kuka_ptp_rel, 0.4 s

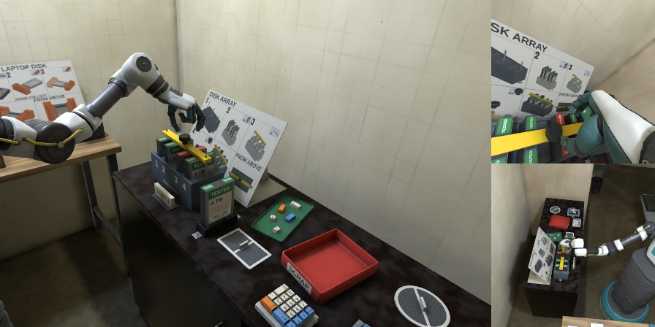R joints 54 9 59 -31 -86 55, 640 -421 234, 8 -10 -99, 40 -91 12, 48, tips 15 15 124, 24 78 126, 6 79 125, -10 40 66, -22 39 60. Torso joints 381. Base. Camera -205 -880 638, 84 26 -48, 32 -94 6

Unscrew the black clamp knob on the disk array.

PTP_REL {A1 8.55, A2 -1.17, A3 -15.69, A4 -0.04, A5 -1.83, A6 9.19}
GRIP(48.6)
